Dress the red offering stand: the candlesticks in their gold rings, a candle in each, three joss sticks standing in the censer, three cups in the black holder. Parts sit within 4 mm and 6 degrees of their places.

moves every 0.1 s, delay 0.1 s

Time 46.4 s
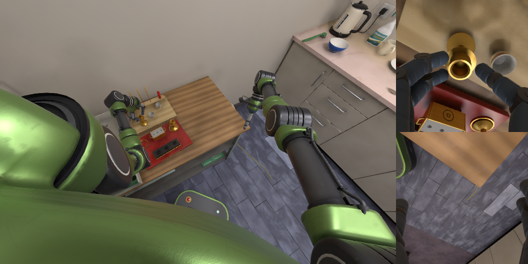C563 R577687372500600500535500594126t500425646i512574647m488574647e572600308 L408705385500600499553500585032t500525645i512476647m488476646e439650294

hold
hold
hold
Lt500495500i500505500m500504500
hold
L500499498t500495500i500505500m500505500
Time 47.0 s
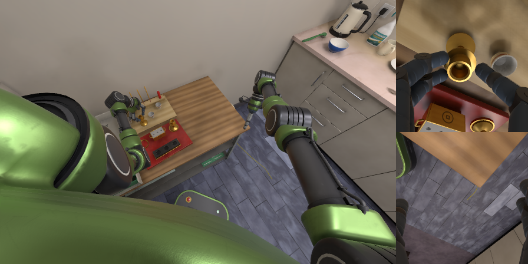C563 R577687372500600500535500594126t500425646i512574647m488574647e572600308 L408706385500600500553500585029t500523646i512478647m488477646e439650294

Lt500495500i500505500m500505500
Lt500495500i500505500m500505500
Lt500499500i500502500m500505500
Lt500494497i500504498m500504498
Lt500488495i500509497m500507497
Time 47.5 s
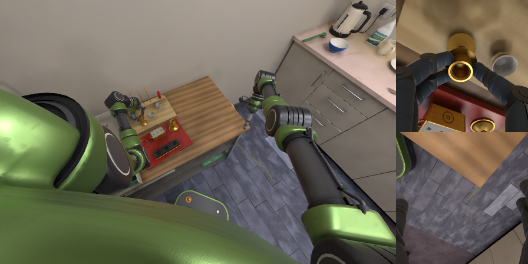C563 R577687372500600500535500594126t500425646i512574647m488574647e572600308 L408706385500600500553500585021t500520646i512482647m488482647e439650294

Lt500483492i500512495m500511495
L501497499t500484494
L501495499i500512495
L501491498m500512496
L501487494501498501500
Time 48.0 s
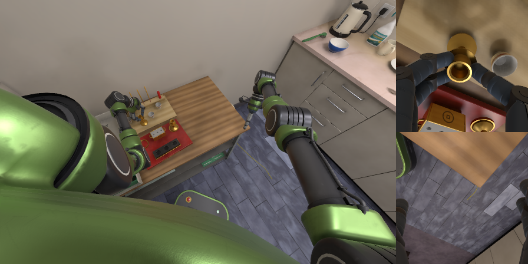C563 R577687372500600500535500594126t500425646i512574647m488574647e572600308 L408705385500600499553500585018t500517645i512482646m488482646e439650294

L502482482500494501500
L503478467500488501500
L505477450500483501500
L508480437500479501500
L510484430500476500500
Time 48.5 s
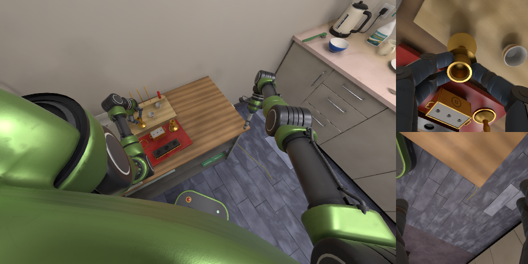C563 R577687372500600500535500594126t500425646i512574647m488574647e572600308 L409698374499600500541501591018t500517645i512482646m488482646e443653285

L512489429500476500500
L513495434500477499500
L514500442500480499500
L512502458500485499500
L510503472499490499500
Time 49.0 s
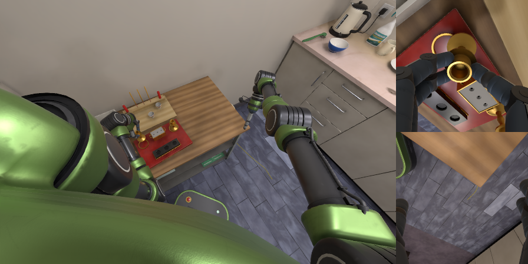C563 R577687372500600500535500594126t500425646i512574647m488574647e572600309 L414696349500600500511500599018t500517645i512482646m488482646e456657261

L506501485499494500500
hold
hold
hold
L500499499
hold
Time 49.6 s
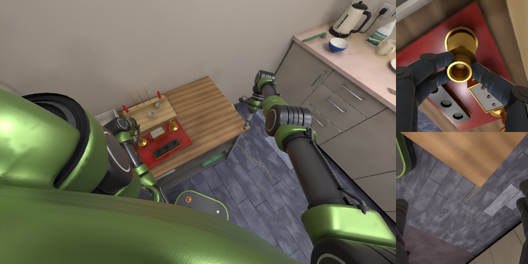C563 R577687372500600500535500594126t500425646i512574647m488574647e572600309 L416697344500600499504501600018t500517645i512482646m488482646e461656254

hold
hold
L500499499
hold
L500499499
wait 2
L500503499499500499500
L500507500
L500511500498500499500
L500512499
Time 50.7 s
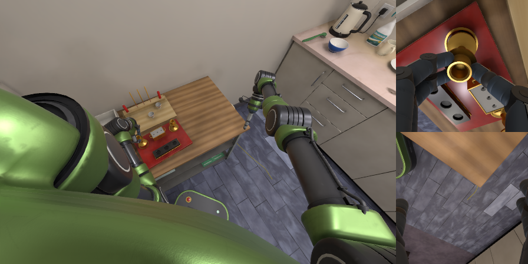C563 R577687372500600500535500594126t500425646i512574647m488574647e572600309 L416697344501600499504501600018t500517645i512482646m488482646e460657255

L500511499
L501508498
hold
hold
hold
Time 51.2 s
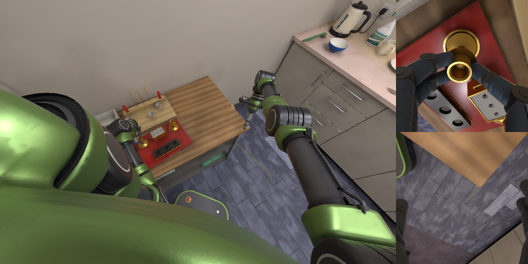C563 R577687372500600500535500594126t500425646i512574647m488574647e572600309 L416702344501600497504503600018t500517645i512482646m488482646e460657255

L500501499
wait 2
L500500499t500493498i500507498m500507498
L500499499t500501500i500501500m500501500
L500498499t500502500i500499500m500499500
L500496499t500502500i500497500m500497500
L501491499t500503500i500496500m500496500
L500485500t500507500i500494500m500493500
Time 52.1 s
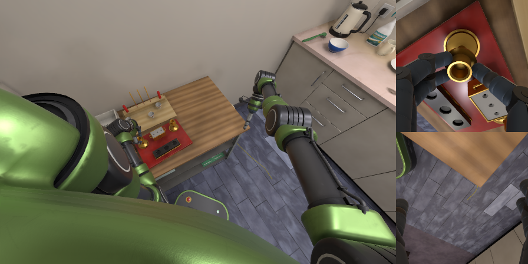C563 R577687372500600500535500594126t500425646i512574647m488574647e572600309 L416702344501600497504503600023t500520645i512480646m488480646e460657255

L497481504m500495500
L493480511
L484481525
L476484539i500499500
L469487551501500500500
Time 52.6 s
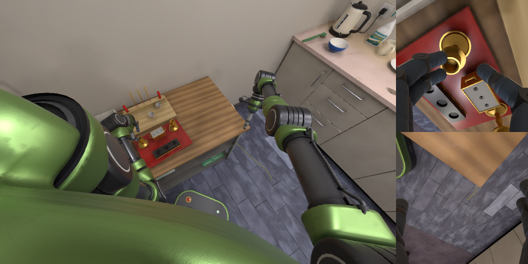C563 R577687372500600500535500594126t500425646i512574647m488574647e571600309 L413695349501600497504503600035t500526645i512475647m488474646e457657260

L465489558
L463490561
L463491562
L464493562502500501500
L465495563
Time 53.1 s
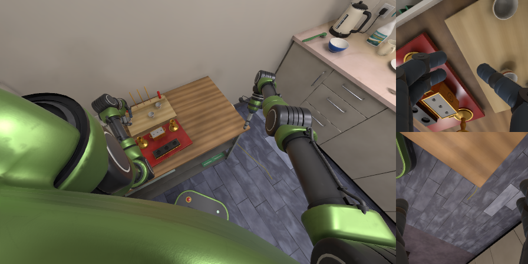C563 R577687372500600500535500594126t500425646i512574647m488574647e572600308 L398691373502600498504502600035t500526645i512474647m488474646e443654282

L465499562
L464501561502500501500
L465505555
L468506547
L474506534
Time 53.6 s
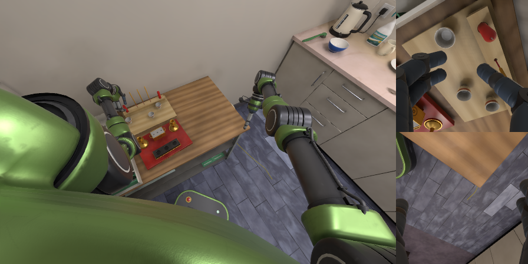C563 R577687372500600500535500594126t500425646i512574647m488574647e572600308 L384692397501600499504501600035t500526645i512474647m488474646e429642304

L482505522
L490503510
L495501503501500501500
L499499500501500501500
R500498496
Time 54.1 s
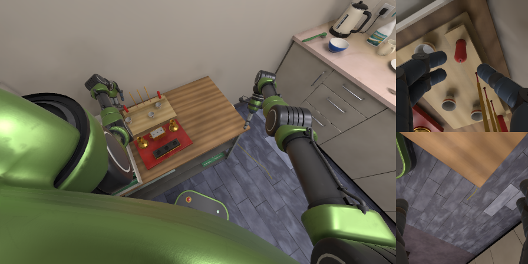C563 R577687372500600500535500594126t500425646i512574647m488574647e572600308 L378694405500600500504500600035t500526645i512474647m488474646e423634314

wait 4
L501498498
hold
hold
hold
L501503498t500496500i500505500m500505500
L501508498
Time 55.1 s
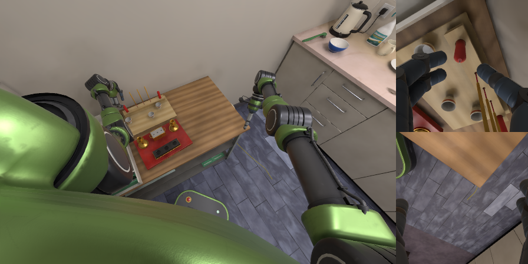C563 R577687372500600500535500594126t500425646i512574647m488574647e572600308 L378694405500600500504500600035t500526645i512474647m488474646e423634314

L501515498t500496500i500505500
L500520499t500499500i500501500m500501500
L500522499t500494499i500505499m500505499
L500520499t500499500i500502500m500501500
L501515499t500493498i500506498m500506498
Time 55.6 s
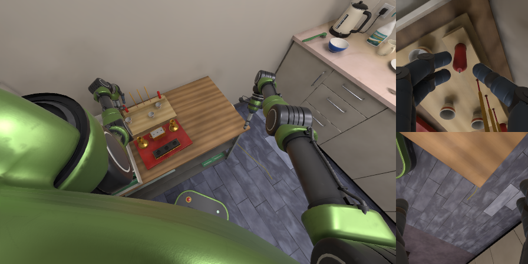C563 R577687372500600500535500594126t500425646i512574647m488574647e572600308 L378701405500600500504500600022t500520645i512481646m488480646e423633314

L501510498t500499500i500501500m500501500
L501505498t500502501i500498501m500499501
L501502498i500497501
Lt500502501
hold
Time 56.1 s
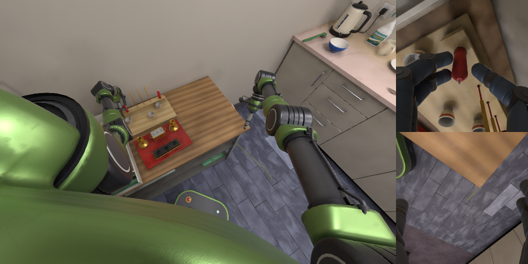C563 R577687372500600500535500594126t500425646i512574647m488574647e572600308 L378705405500600500504500600022t500520645i512481646m488481647e422633315

hold
Lt500496500i500504500m500504500
Lt500495500i500505500m500505500
Lt500495500m500505500
Lt500495500i500505500m500505500
Lt500495500i500505500m500505500
Lt500498500i500505500m500506500
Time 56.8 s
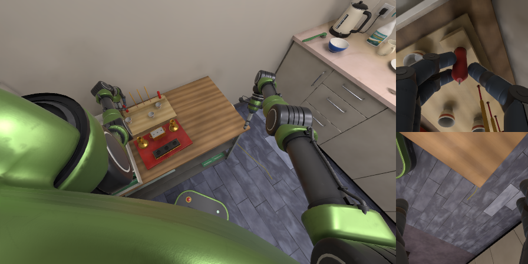C563 R577687372500600500535500594126t500425646i512574647m488574647e572600308 L378705405500600500504500600012t500515645i512486647m488486647e422633315

Lt500495498i500504499m500504498
Lt500484492i500511495m500512494
Lt500474485i500518490m500519490
Lt500473484i500521489m500521489
Lm500521490
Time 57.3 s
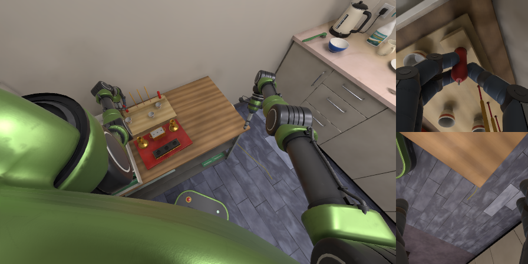C563 R577687372500600500535500594126t500425646i512574647m488574647e572600308 L378705405500600500504500600006t500512644i512489646m488489646e422633315

L501497499t500475486
L501495499
L501490499
L501484498
L501478498
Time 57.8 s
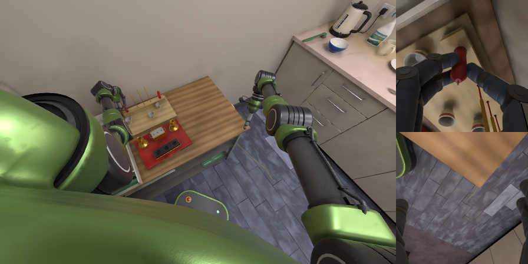C563 R577687372500600500535500594126t500425646i512574647m488574647e572600308 L378704405500600500504500600005t500511644i512489646m488489646e423633315

L502474496
L508475487
L515479476500501500500
L524482461500502500500
L530481451500503500500
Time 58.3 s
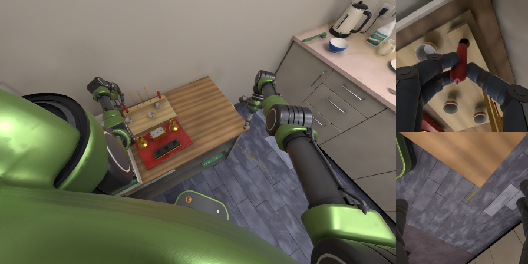C563 R577687372500600500535500594126t500425646i512574647m488574647e572600308 L380696402500600500504500600005t500511644i512489646m488489646e425637310

L534480444500503500500
L535479441500503500500
L536478440500504499500
L536477440499504499500
L536477441499504499500
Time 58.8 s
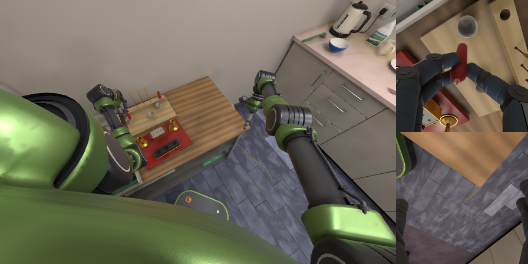C563 R577687372500600500535500594126t500425646i512574647m488574647e572600309 L392688382499600501509499600005t500511644i512489646m488489646e437650292

L536477441499504500500
L536478441499504500500
L536481441499504499500
L534487445499503499500
L530493452499503499500t500476487m500522489
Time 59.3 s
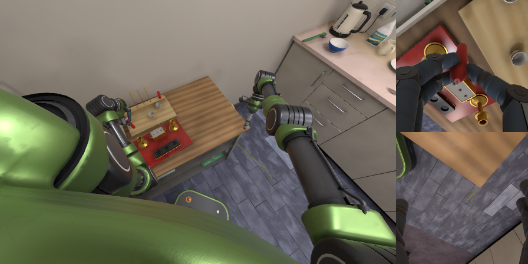C563 R577687372500600500535500594126t500425646i512574647m488574647e572600309 L407679358499600501514499599005t500511644i512489646m488489646e448656273

L523498463
L516501475
L509501485
hold
hold
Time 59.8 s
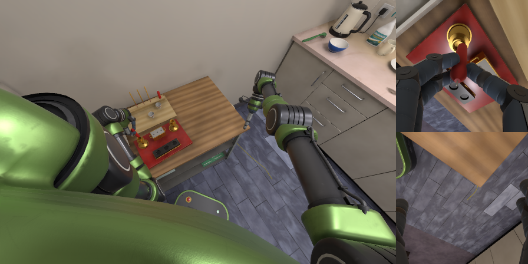C563 R577687372500600500535500594126t500425646i512574647m488574647e572600309 L416678345500600500517500599005t500511644i512489646m488489646e456657261

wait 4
L500500499
hold
hold
hold
L501501499497500501500
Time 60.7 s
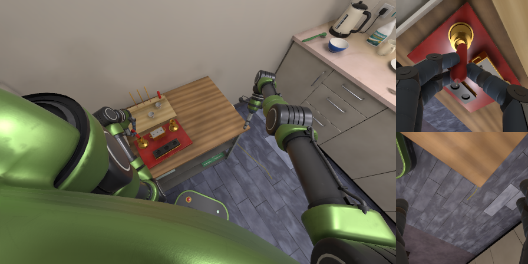C563 R577687372500600500535500594126t500425646i512574647m488574647e572600309 L416679344500600500517500599005t500511644i512489646m488489646e457657261

L501502500495500501500
L500505500495500501500
L500508500
L500513499
L500516498
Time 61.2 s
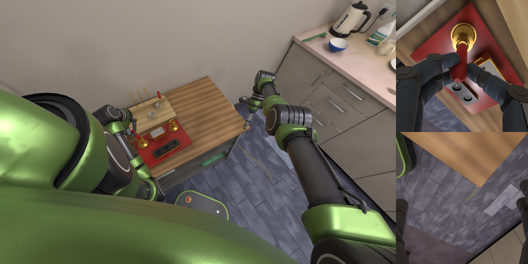C563 R577687372500600500535500594126t500425646i512574647m488574647e572600309 L416680344499600495517505598005t500511644i512489646m488489646e456657262

L500517498
L501516498
L501516498
L500515499
L500513499
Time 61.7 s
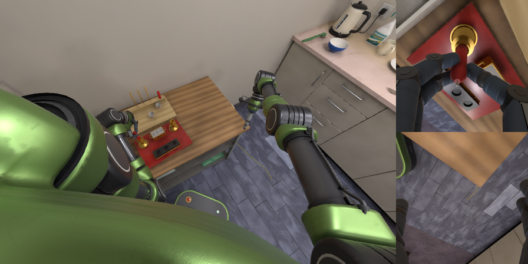C563 R577687373500600500535500594126t500425646i512574647m488574647e571600309 L416686345499600495517505598005t500511644i512489646m488489646e457657261

L500512498
Lt500475486m500521490
L500510498
L500505498
L500500498
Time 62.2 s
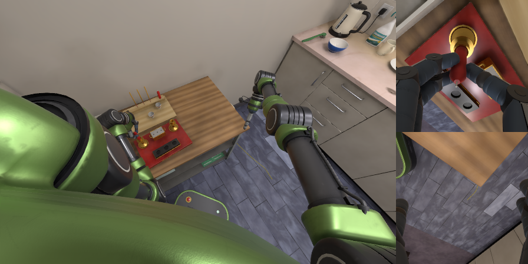C563 R577687373500600500535500594126t500425646i512574647m488574647e571600310 L415687345499600496517505599005t500510643i512489645m488489646e456657261

L500500498
L500500498
hold
hold
L500500498t500481491i500516494m500517493
L500499499t500493497i500506498m500506498
